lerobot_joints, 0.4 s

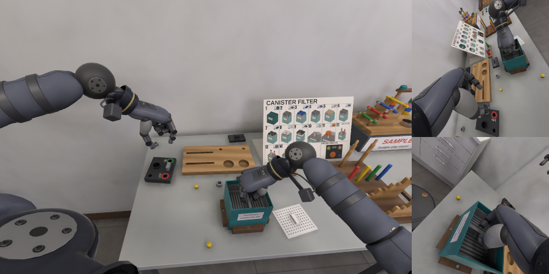R joints 63 5 -67 73 91 -81 -66, 470 109 107, 2 4 -100, -57 82 2, 0, tips 16 39 124, 16 56 125, 7 45 63, -10 43 56, -22 42 51. L joints 56 106 -46 126 110 -57 -9, 385 371 291, 0 0 -100, -85 53 0, 23, tips 15 -21 124, 15 -73 125, 6 -44 74, -10 -40 66, -21 -39 60. Torso joints 765. Base. Head 33 39. Camera 122 47 628, 66 43 -62, 54 -84 0
{"right_j1.pos": 62.8, "right_j2.pos": 4.7, "right_j3.pos": -67.1, "right_j4.pos": 72.7, "right_j5.pos": 91.3, "right_j6.pos": -80.8, "right_j7.pos": -66.2, "right_grip.pos": 0, "right_thumb_x.pos": 15.6, "right_thumb_y.pos": 38.7, "right_thumb_z.pos": 124.3, "right_index_x.pos": 16.3, "right_index_y.pos": 56.0, "right_index_z.pos": 125.0, "right_middle_x.pos": 6.7, "right_middle_y.pos": 44.7, "right_middle_z.pos": 62.9, "right_ring_x.pos": -10.1, "right_ring_y.pos": 43.3, "right_ring_z.pos": 55.7, "right_little_x.pos": -22.0, "right_little_y.pos": 42.2, "right_little_z.pos": 50.6, "left_j1.pos": 56.1, "left_j2.pos": 106.3, "left_j3.pos": -45.8, "left_j4.pos": 126.1, "left_j5.pos": 109.8, "left_j6.pos": -56.9, "left_j7.pos": -9.4, "left_grip.pos": 23, "left_thumb_x.pos": 15.2, "left_thumb_y.pos": -20.7, "left_thumb_z.pos": 124.1, "left_index_x.pos": 15.1, "left_index_y.pos": -72.9, "left_index_z.pos": 125.3, "left_middle_x.pos": 6.5, "left_middle_y.pos": -43.5, "left_middle_z.pos": 73.9, "left_ring_x.pos": -9.6, "left_ring_y.pos": -40.4, "left_ring_z.pos": 66.1, "left_little_x.pos": -20.9, "left_little_y.pos": -38.6, "left_little_z.pos": 59.8, "t1.pos": 764.7, "forward.pos": 0.0, "left.pos": 0.0, "turn_left.pos": 0.0, "pan.pos": 33.0, "tilt.pos": 38.6}

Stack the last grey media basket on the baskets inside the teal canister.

{"right_j1.pos": 63.3, "right_j2.pos": 4.6, "right_j3.pos": -66.7, "right_j4.pos": 73.0, "right_j5.pos": 91.6, "right_j6.pos": -81.3, "right_j7.pos": -65.6, "right_grip.pos": 0, "right_thumb_x.pos": 15.6, "right_thumb_y.pos": 35.6, "right_thumb_z.pos": 124.6, "right_index_x.pos": 16.0, "right_index_y.pos": 59.5, "right_index_z.pos": 125.5, "right_middle_x.pos": 6.6, "right_middle_y.pos": 44.6, "right_middle_z.pos": 62.7, "right_ring_x.pos": -10.2, "right_ring_y.pos": 43.5, "right_ring_z.pos": 55.5, "right_little_x.pos": -21.7, "right_little_y.pos": 42.2, "right_little_z.pos": 50.5, "left_j1.pos": 55.4, "left_j2.pos": 104.8, "left_j3.pos": -45.3, "left_j4.pos": 125.9, "left_j5.pos": 108.5, "left_j6.pos": -57.0, "left_j7.pos": -8.4, "left_grip.pos": 29, "left_thumb_x.pos": 15.2, "left_thumb_y.pos": -17.7, "left_thumb_z.pos": 124.1, "left_index_x.pos": 15.0, "left_index_y.pos": -75.9, "left_index_z.pos": 125.3, "left_middle_x.pos": 6.4, "left_middle_y.pos": -43.8, "left_middle_z.pos": 74.0, "left_ring_x.pos": -9.6, "left_ring_y.pos": -40.5, "left_ring_z.pos": 65.5, "left_little_x.pos": -20.7, "left_little_y.pos": -38.6, "left_little_z.pos": 59.8, "t1.pos": 764.7, "forward.pos": 0.0, "left.pos": 0.0, "turn_left.pos": 0.0, "pan.pos": 33.0, "tilt.pos": 38.6}
